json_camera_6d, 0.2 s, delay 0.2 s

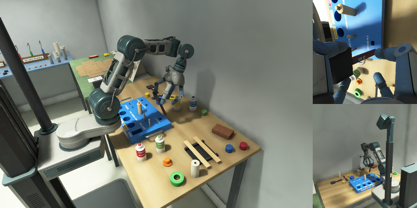R 51 -28 979, -36 87 34, 88 43 -18, 84, tips 0 -61 157, 41 0 155, 0 41 155, -63 0 157. Base. Camera 676, -8 -84 -53
{"arm": {"position": [0.051, -0.028, 0.979], "rotation": [0.303, -0.241, 0.922, 0.883, 0.435, -0.176], "gripper": 0.084, "thumb": [0.000, -0.061, 0.157], "index": [0.041, 0.000, 0.155], "middle": [0.000, 0.041, 0.155], "ring": [-0.063, 0.000, 0.157]}, "base": [0.000, 0.000, 0.000]}

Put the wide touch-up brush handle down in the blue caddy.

{"arm": {"position": [0.040, -0.009, 0.991], "rotation": [0.153, -0.320, 0.935, 0.861, 0.507, 0.033], "gripper": 0.068, "thumb": [0.000, -0.048, 0.156], "index": [0.041, 0.000, 0.155], "middle": [0.000, 0.041, 0.155], "ring": [-0.041, 0.000, 0.155]}, "base": [0.000, 0.000, 0.000]}
